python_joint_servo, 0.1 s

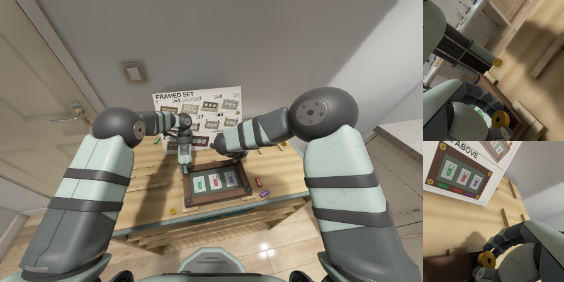R joints 127 -3 39 103 60 -1 45, 517 -121 914, -2 -1 -100, 77 -64 -1, 21, tips 14 22 104, 20 56 106, 4 56 105, -8 35 47. L joints 116 -4 4 67 -42 -83 -128, 472 117 915, 0 1 -100, 100 9 0, 21, tips 11 -22 104, 20 -56 105, 5 -56 105, -9 -36 47. Torso joints 717. Base. Head 0 47. Camera 136 0 1450, 68 0 -74, 0 -100 0
right.servo_j([2.213, -0.056, 0.677, 1.802, 1.055, -0.024, 0.784])
right.gripper.move(0.021)
right.move_thumb(0.014, 0.022, 0.104)
right.move_index(0.020, 0.056, 0.106)
right.move_middle(0.004, 0.056, 0.105)
right.move_ring(-0.008, 0.035, 0.047)
left.servo_j([2.024, -0.073, 0.078, 1.176, -0.734, -1.452, -2.230])
left.gripper.move(0.021)
left.move_thumb(0.011, -0.022, 0.104)
left.move_index(0.020, -0.056, 0.105)
left.move_middle(0.005, -0.056, 0.105)
left.move_ring(-0.009, -0.036, 0.047)
torso.move(0.717)
base.move(0.000, 0.000, 0.000)
head.move(0.000, 0.822)

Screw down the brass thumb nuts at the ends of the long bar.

right.servo_j([2.281, 0.111, 0.605, 1.974, 0.769, 0.226, 0.327])
right.gripper.move(0.031)
right.move_thumb(0.013, 0.016, 0.104)
right.move_index(0.020, 0.062, 0.106)
right.move_middle(0.004, 0.062, 0.105)
right.move_ring(-0.008, 0.034, 0.050)
left.servo_j([2.068, 0.073, 0.158, 1.304, -0.610, -1.272, -2.000])
left.gripper.move(0.030)
left.move_thumb(0.013, -0.016, 0.104)
left.move_index(0.020, -0.061, 0.105)
left.move_middle(0.006, -0.062, 0.105)
left.move_ring(-0.009, -0.035, 0.050)
